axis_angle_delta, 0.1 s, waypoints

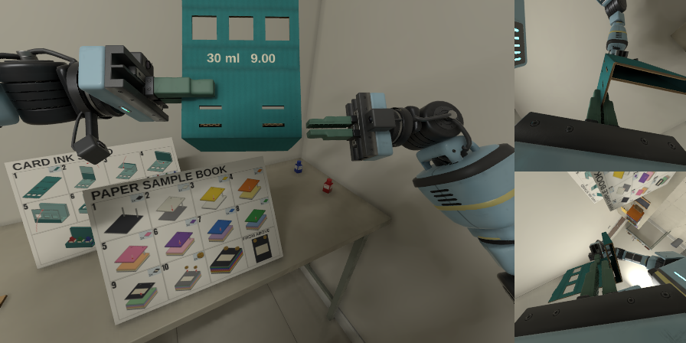R 515 -123 398, -1 100 1, -63 0 -78, 7. L 473 49 467, -1 -100 0, 83 -1 -56, 2. Base. Head -3 30. Camera 192 -5 504, 86 -4 -51, -5 -100 0

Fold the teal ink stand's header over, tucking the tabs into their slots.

right position: 0.3 -0.2 1.8; rotation: -0.02 1.00 0.00 13.7; gripper: 0.9
left position: -0.1 0.0 -1.0; rotation: -0.81 -0.32 -0.48 0.5; gripper: 0.0
base: 0.0 0.0 0.0
